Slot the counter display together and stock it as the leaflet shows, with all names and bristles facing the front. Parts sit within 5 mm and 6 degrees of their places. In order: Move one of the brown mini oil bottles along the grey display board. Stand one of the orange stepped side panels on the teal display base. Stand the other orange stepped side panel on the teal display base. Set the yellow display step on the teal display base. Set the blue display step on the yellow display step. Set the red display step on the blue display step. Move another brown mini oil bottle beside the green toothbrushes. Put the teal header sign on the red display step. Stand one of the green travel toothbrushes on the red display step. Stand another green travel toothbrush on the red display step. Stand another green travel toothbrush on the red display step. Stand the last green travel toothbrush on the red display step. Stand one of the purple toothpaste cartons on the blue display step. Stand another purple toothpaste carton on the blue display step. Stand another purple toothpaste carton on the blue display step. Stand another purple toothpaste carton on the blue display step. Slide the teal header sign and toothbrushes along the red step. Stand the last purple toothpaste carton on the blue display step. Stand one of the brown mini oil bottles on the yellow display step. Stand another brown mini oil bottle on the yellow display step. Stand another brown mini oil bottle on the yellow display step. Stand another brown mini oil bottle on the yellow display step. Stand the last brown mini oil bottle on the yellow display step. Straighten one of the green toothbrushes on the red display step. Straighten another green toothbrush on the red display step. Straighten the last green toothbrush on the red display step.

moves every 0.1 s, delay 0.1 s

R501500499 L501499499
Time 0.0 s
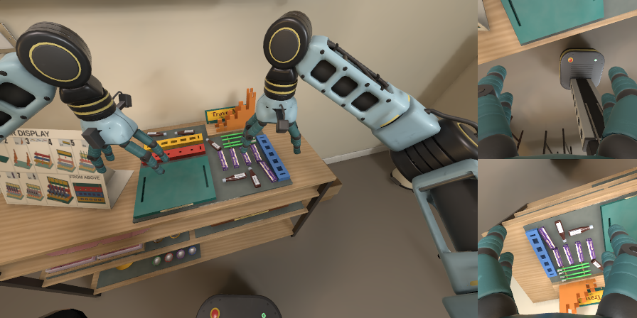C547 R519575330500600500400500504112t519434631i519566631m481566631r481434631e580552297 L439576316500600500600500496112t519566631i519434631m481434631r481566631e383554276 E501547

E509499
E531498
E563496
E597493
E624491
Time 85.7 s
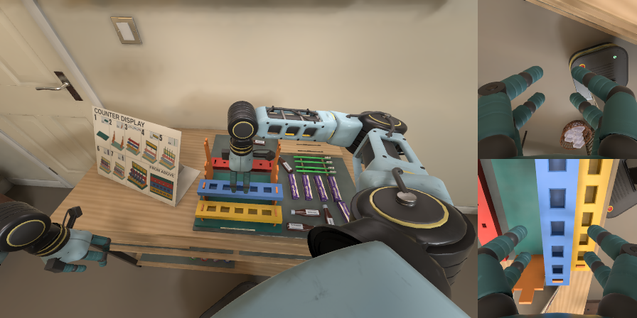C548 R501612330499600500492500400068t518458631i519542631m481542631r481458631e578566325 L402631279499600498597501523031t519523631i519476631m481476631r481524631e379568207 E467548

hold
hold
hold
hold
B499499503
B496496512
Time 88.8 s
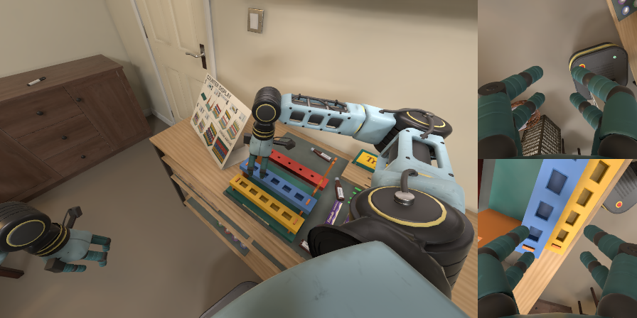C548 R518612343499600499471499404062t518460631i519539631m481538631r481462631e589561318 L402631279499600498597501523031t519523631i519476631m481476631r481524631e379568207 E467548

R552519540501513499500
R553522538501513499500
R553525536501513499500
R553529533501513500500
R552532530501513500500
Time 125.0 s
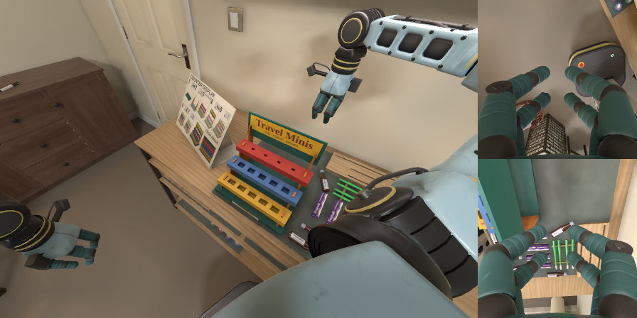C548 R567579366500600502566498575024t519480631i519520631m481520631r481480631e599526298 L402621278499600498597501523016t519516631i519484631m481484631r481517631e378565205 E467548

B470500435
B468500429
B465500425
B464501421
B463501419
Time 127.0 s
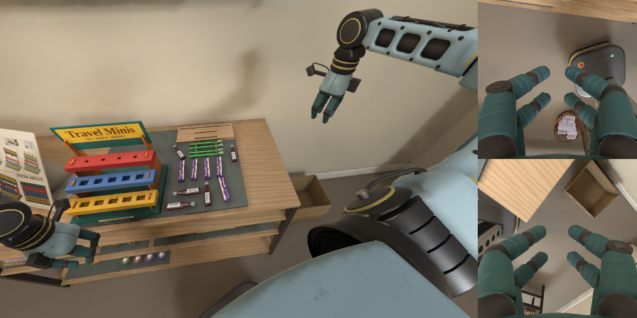C548 R567578367501600502566498575024t519480631i519520631m481520631r481480631e601526297 L402621279500600498597501523016t519516631i519484631m481484631r481517631e379565207 E467548

R503501500500500500500 B511479449
B513476440
B514473433
B514470427
B515468423
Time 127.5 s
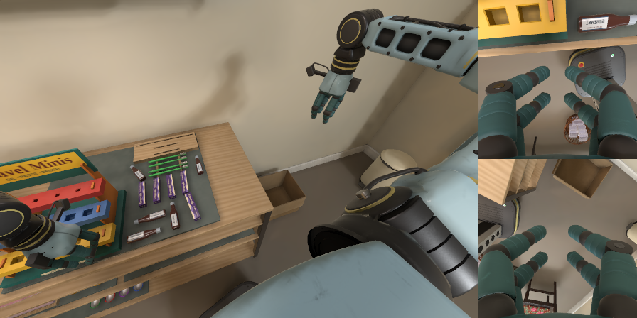C548 R567579367501600502566498575024t519480631i519520631m481520631r481480631e598526298 L401621279500600498597501523016t519516631i519484631m481484631r481517631e378565202 E467548

B516467420
B516467419
B516468421
B515469424
B514470427
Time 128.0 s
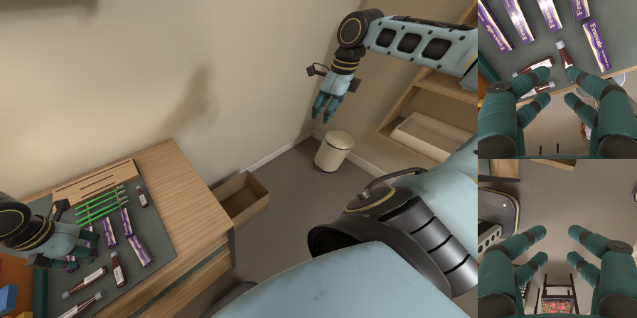C548 R567579367500600502566498575024t519480631i519520631m481520631r481480631e597526297 L401621278499600498597501523016t519516631i519484631m481484631r481517631e378565201 E467548

B513472433
B513476440
B511480449
B509483458
B506487469
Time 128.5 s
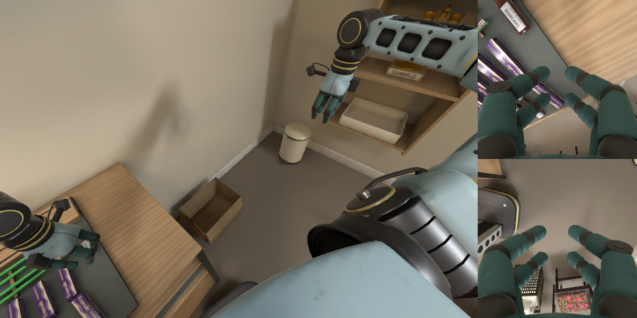C548 R567579366500600502566498575024t519480631i519520631m481520631r481480631e600526296 L401621278499600498597501523016t519516631i519484631m481484631r481517631e378565206 E467548

B504492480
B502497491
hold
hold
hold
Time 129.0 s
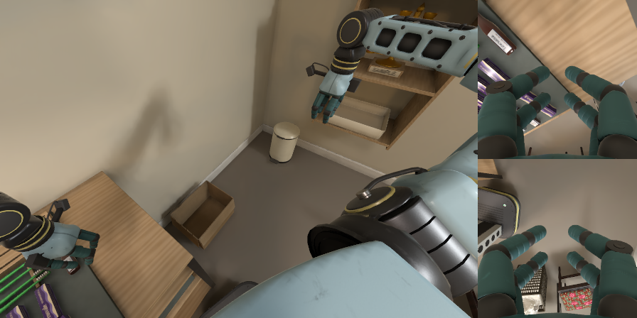C548 R567579367501600502566498575024t519480631i519520631m481520631r481480631e600526297 L401621279499600498597501523016t519516631i519484631m481484631r481517631e378565207 E467548

hold
hold
hold
hold
hold
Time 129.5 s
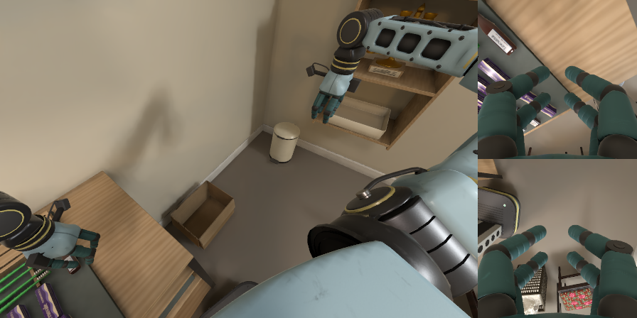C548 R567579367501600502566498575024t519480631i519520631m481520631r481480631e600526296 L401621279499600498597501523016t519516631i519484631m481484631r481517631e378565207 E467548

E505500
E520498
E545494
E575490
E605486
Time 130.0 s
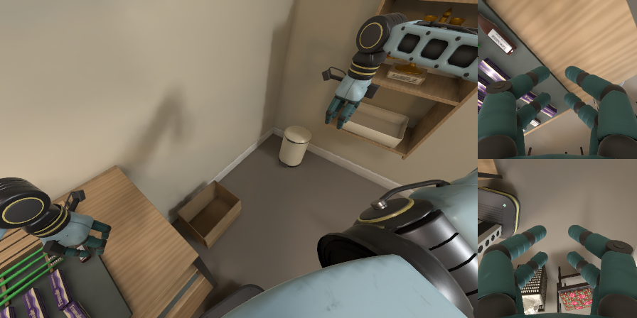C547 R587579355501600502577498564024t519480631i519520631m481520631r481480631e609526280 L410621293499600498600501508016t519516631i519484631m481484631r481517631e376565225 E475547

E630482
E650480
E663478
E670477
E668477
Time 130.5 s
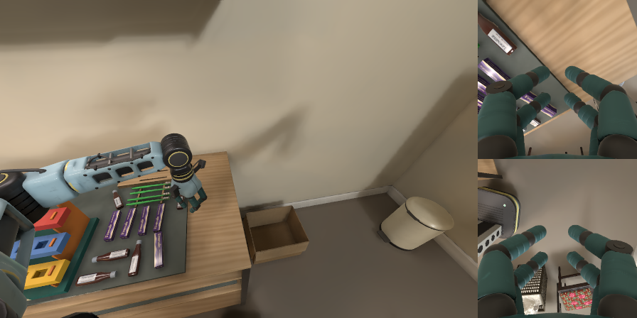C541 R646581269502600501600498500024t519480631i519520631m481520631r481480631e616528197 L470623334498600499582501443016t519516631i519484631m481484631r481517631e401567303 E515542

E660478
E644480
E623483
E596487
E565492
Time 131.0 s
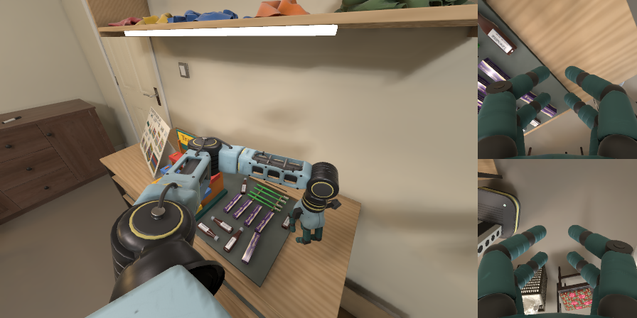C535 R630583151502600499570498429024t519480631i519520631m481520631r481480631e558531122 L553626322498600501517501401016t519516631i519484631m481484631r481517631e482569349 E560535

hold
hold
hold
hold
hold
hold
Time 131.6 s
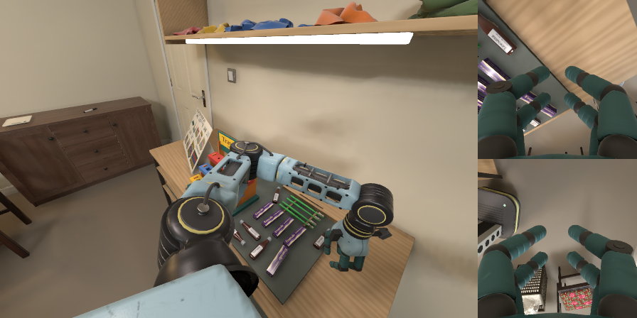C534 R615584129502600499557498418024t519480631i519520631m481520631r481480631e539531113 L568626311498600501500501400016t519516631i519484631m481484631r481517631e503570350 E570534

hold
L499497508500504500500
L500496517500509500500
L501499532500515499500
L502505543500519499500
L502512553500520499500
L503517558500521500500
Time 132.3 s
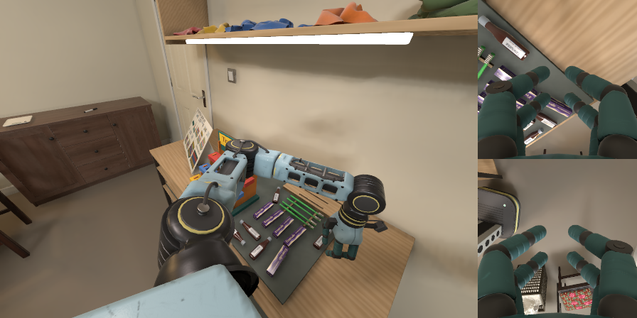C534 R615584129502600499557498418024t519480631i519520631m481520631r481480631e539531114 L569626320499600501485501401016t519516631i519484631m481484631r481517631e500569351 E570534

L502519561500520500500
L503519562500520499500
L503518562500520499500
L502517562501520499500
L503516562501520499500
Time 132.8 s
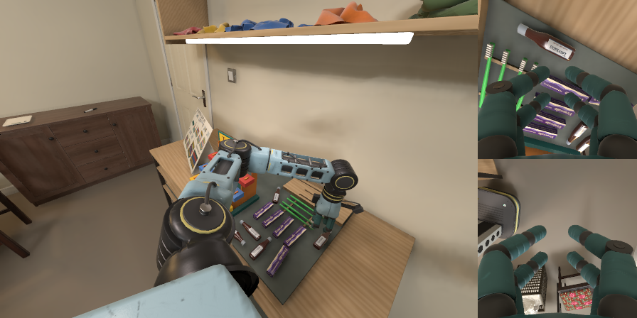C534 R615584129502600499557498418024t519480631i519520631m481520631r481480631e539531113 L571635348499600500453499412016t519516631i519484631m481484631r481517631e496570352 E570534

L503515561501521499500e511503497
L503516556501521499500e516503496
L502517548501519499500e518504495
L501517535501516499500
L501515523501512499500
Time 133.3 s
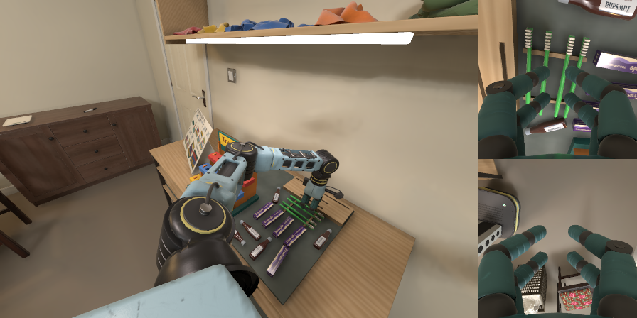C534 R615584129502600499557498418024t519480631i519520631m481520631r481480631e539531113 L573641371499600499431499428016t519516631i519484631m481484631r481517631e500571351 E570534

L500510512
L500504505501503500500
hold
hold
hold
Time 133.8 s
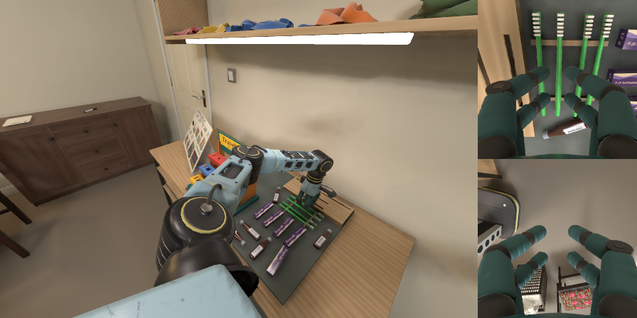C534 R615584129502600499557498418024t519480631i519520631m481520631r481480631e539531113 L573646377500600500423500436016t519516631i519484631m481484631r481517631e504573349 E570534

hold
hold
hold
Le500510498
Le499518496
L499500499e499523494
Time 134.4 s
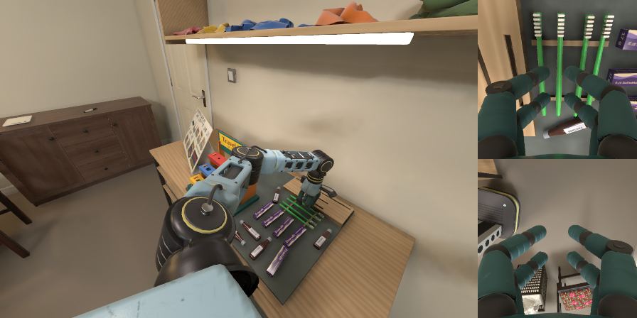C534 R615584129502600499557498418024t519480631i519520631m481520631r481480631e539531113 L573645377500600500423500436016t519516631i519484631m481484631r481517631e503575349 E570534

Le499524492
Le501524491
Le502524490
Le504524488
Le506523487
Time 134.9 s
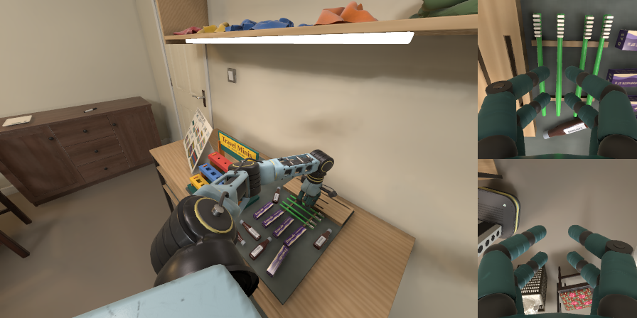C534 R615584129502600499557498418024t519480631i519520631m481520631r481480631e539531113 L573645377500600500423500436016t519516631i519484631m481484631r481517631e503583346 E570534

Le507523485
Le507518487
hold
L499500500
hold
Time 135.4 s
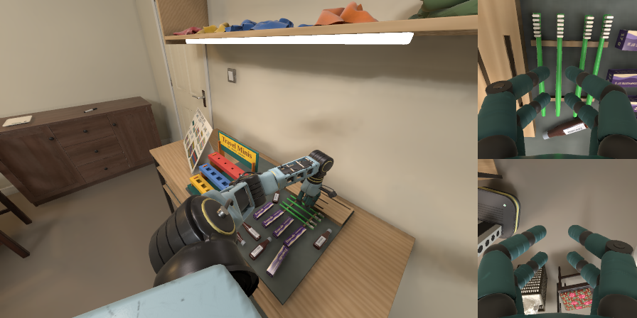C534 R615584129502600499557498418024t519480631i519520631m481520631r481480631e539531113 L573645377500600500423500436016t519516631i519484631m481484631r481517631e505592341 E570534

hold
L498508498r500499500
L496516497500501499500
L496520497
L497519498
L498517499501501500500
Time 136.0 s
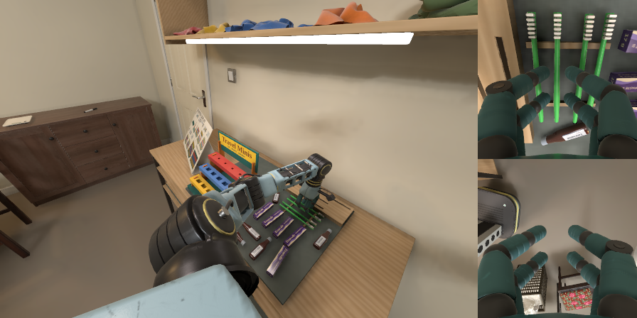C534 R615584129502600499557498418024t519480631i519520631m481520631r481480631e539531113 L572650376500600500423500436016t519516631i519484631m481484631r481516631e504594340 E570534

L499515499
L498509500
L499504500
hold
hold
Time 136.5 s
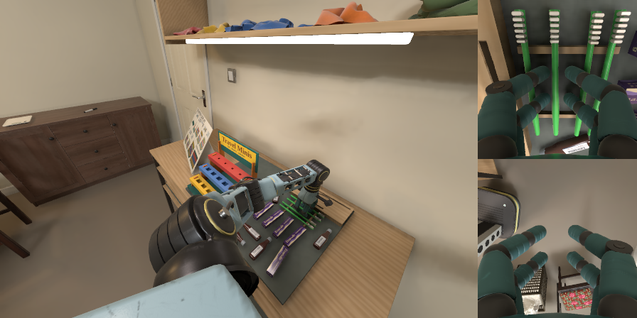C534 R615584129502600499557498418024t519480631i519520631m481520631r481480631e539531113 L572655376500600501422500437016t519516631i519484631m481484631r481516631e505595339 E570534

hold
Lt500495500i500505500m500504500r500496500
hold
Lt500495500i500505500m500504500r500496500
Lt500495500i500505500m500504500r500496500
Lt500495500i500505500m500504500r500496500
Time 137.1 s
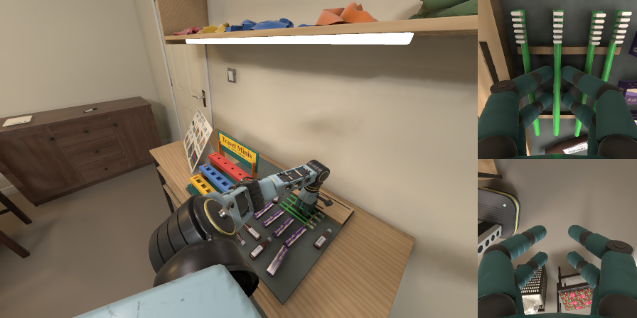C534 R615584129502600499557498418024t519480631i519520631m481520631r481480631e539531113 L572655376500600501422501437008t519511631i519488631m481487631r481512631e505595339 E570534

Lt499500500i500500499m500504500r500496500
Lt500495497i500509496m500507497r500493497
Lt500485492i500523488m500521489r500479489
Lt500476486i500535477m500533478r500468478
Lt500476485i500536474m500535475r500466475
L498494500t500476486i500536475m500534476
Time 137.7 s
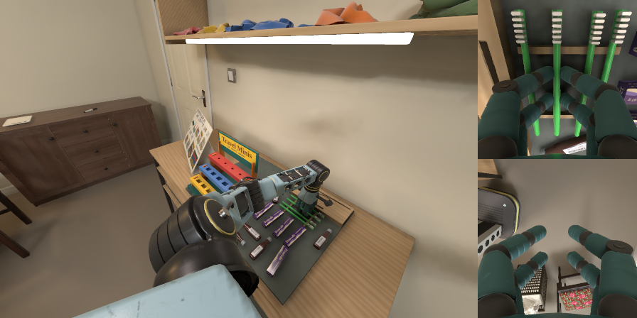C534 R615584129502600499557498418024t519480631i519520631m481520631r481480631e539531113 L572655376500600501422501437003t519509630i519490631m481490630r481509630e505595339 E570534

L498485500r500467477
L495477501498497498500
L491475501494493495500
L483475501491489492500
L475476500490486490500
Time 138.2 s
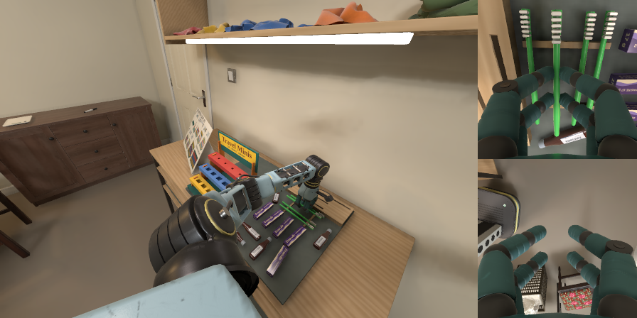C534 R615584129502600499557498418024t519480631i519520631m481520631r481480631e539531113 L571649376502600499424501435002t519508630i519490631m481490630r481509630e502594341 E570534

L468474498489484489500
L462472496489483488500
L458470494489484487500
L454468493490484487500
L451466492491484487500e441505487
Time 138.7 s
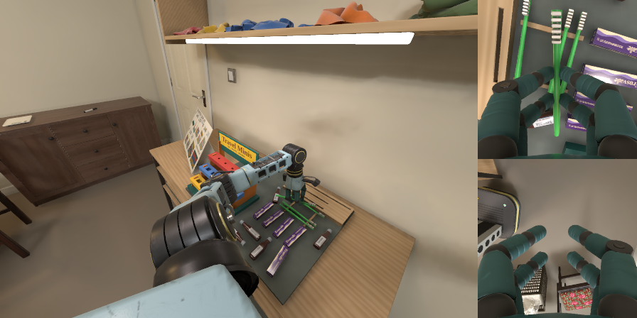C534 R615584129502600499557498418024t519480631i519520631m481520631r481480631e539531113 L559638375521597487441501419002t519508630i519490631m481490630r481509630e481594344 E570534

L449465493491484486500
L447465495492484486500
L445466498492484486500
L443466502494484486500
L443467504494483486500e472515468
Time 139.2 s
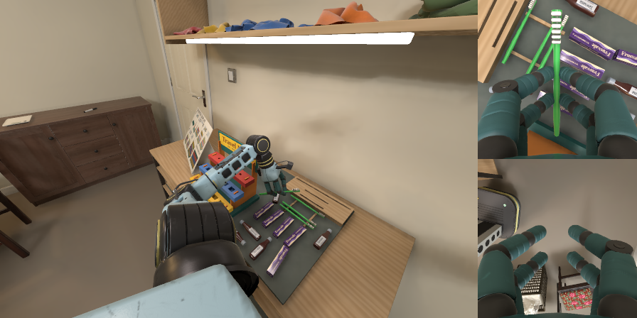C534 R615584129502600499557498418024t519480631i519520631m481520631r481480631e539531113 L538622373545588483463502407002t519508630i519490631m481490630r481509630e459600335 E570534

L445468508495483486500e473508472
L447470511496484485500e477505475
L449471516497484485500t500478488e477500479
L451472520498484484500e482500482
L453474525499484484500
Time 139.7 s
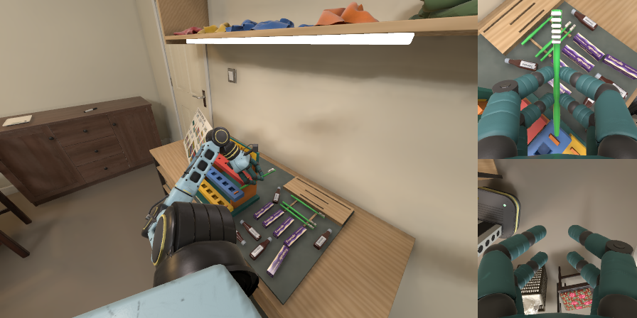C534 R615584129502600499557498418024t519480631i519520631m481520631r481480631e540531113 L516608377567574492487501401002t519508630i519490631m481490630r481509630e448605322 E570534

L456476528499483484500
L460479532500483484500
L463482536501483484500
L466485540502483484500
L469488543503483484500
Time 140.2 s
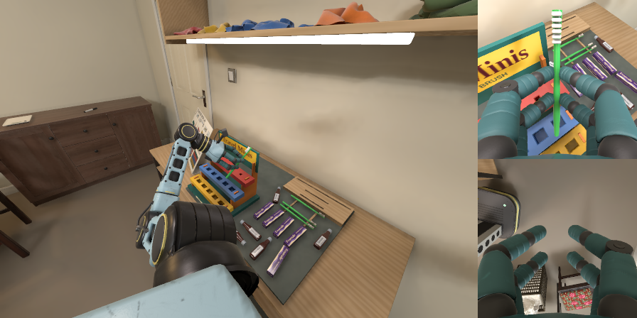C534 R615584129502600499557498418024t519480631i519520631m481520631r481480631e540531113 L498597390583556509511500401002t519508630i519490631m481490630r481509630e446605319 E570534

L472491544504483484500
L475495545505483485500
L477498545506482485500
L479501544507482485500
L480503542507482485500
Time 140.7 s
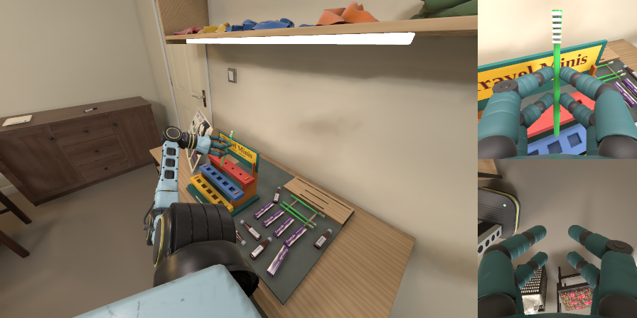C534 R615584129502600499557498418024t519480631i519520631m481520631r481480631e540531113 L487593409588534532534500406002t519508630i519490631m481490630r481509630e450606323 E570534

L481505539508482486500
L481507533508482487500
L481509527508483488500
L482508520508485489500
L485507514506488492500m500534475
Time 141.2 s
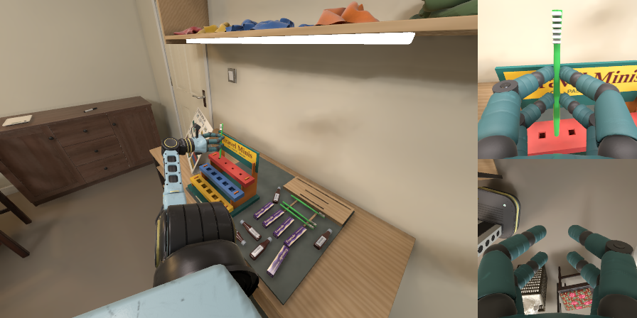C534 R615584129502600499557498418024t519480631i519520631m481520631r481480631e540531113 L479594426582511556556500417002t519508630i519490631m481490630r481509630e456608325 E570534

L489506508504491494500
hold
hold
hold
hold
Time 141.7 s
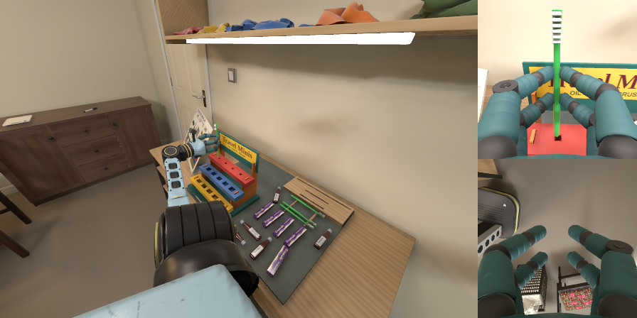C534 R615584129502600499557498418024t519480631i519520631m481520631r481480631e540531113 L475596430576501565565500424002t519508630i519490631m481490630r481509630e460611324 E570534

L501503499501500500500
L502505499
L501508499
L500508499
L500509500
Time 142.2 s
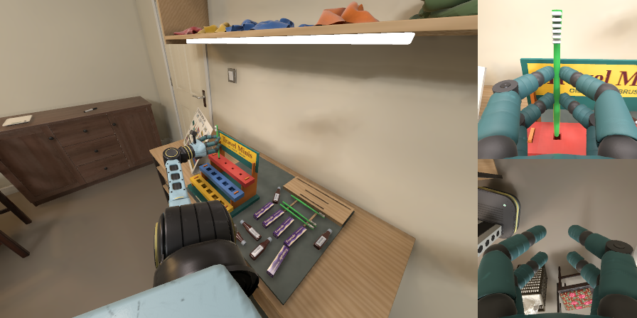C534 R615584129502600499557498418024t519480631i519520631m481520631r481480631e540531113 L475598430576500565565500424002t519508630i519490631m481490630r481509630e461611324 E570534

L500510500
L500512500
L499513499
L499510499
hold
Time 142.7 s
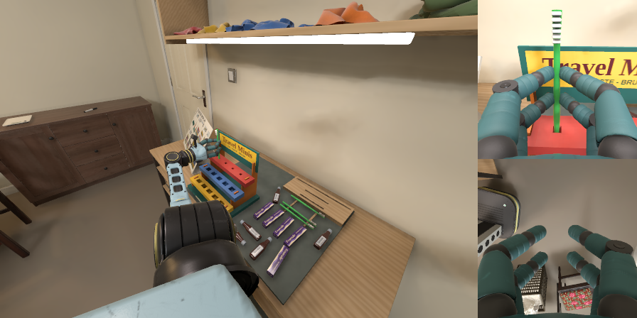C534 R615584129502600499557498418024t519480631i519520631m481520631r481480631e540531113 L475603430576500565565500424002t519508630i519490631m481490630r481509630e462612323 E570534

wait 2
Lt500489495i500520490m500519490r500482491
Lt500499500i500499500m500501500r500501500
Lt500502500i500498500m500498500r500502500
Lt500504500i500496500m500496500r500504500
Lt500507500i500494500m500494500r500506500
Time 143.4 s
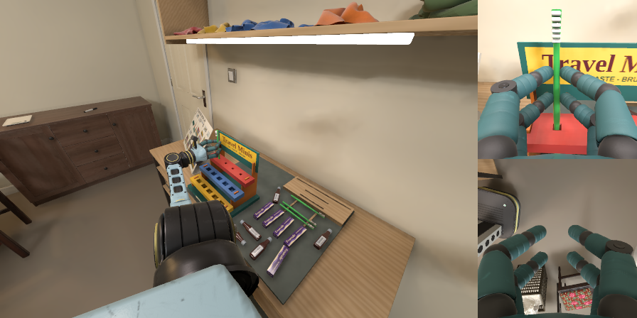C534 R615584129502600499557498418024t519480631i519520631m481520631r481480631e540531113 L475603430576500565565500424008t519511630i519487631m481487631r481511630e462612323 E570534

Lt500508500i500494500m500493500r500507500
Lt500505500i500496500m500496500
Lr500503500
L494499495
L485499487t500500501
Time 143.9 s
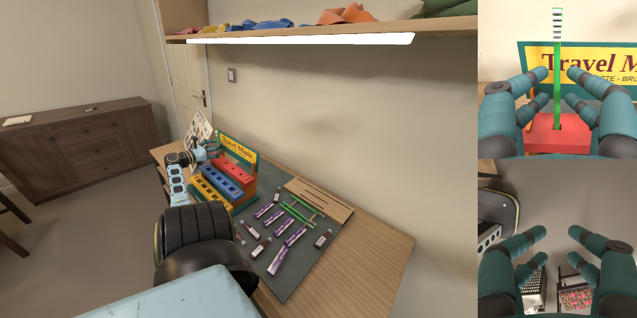C534 R615584129502600499557498418024t519480631i519520631m481520631r481480631e540531113 L475604429576500565565500424020t519518630i519482631m481482631r481518631e462612323 E570534

L481501478499502502500
L486503471496506505500
L497505466494511508500
L511507464492514511500
L522507462491516513500
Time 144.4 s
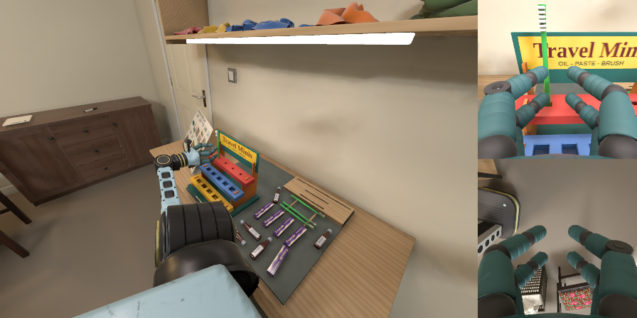C534 R615584129502600499557498418024t519480631i519520631m481520631r481480631e540531113 L472605417581510558558501418020t519518631i519482631m481482631r481518631e456614317 E570534

L530506461491517514500
L535505459492518514500
L538504458493518514500e488500486
L541503459493518514500
L543501460494518515500
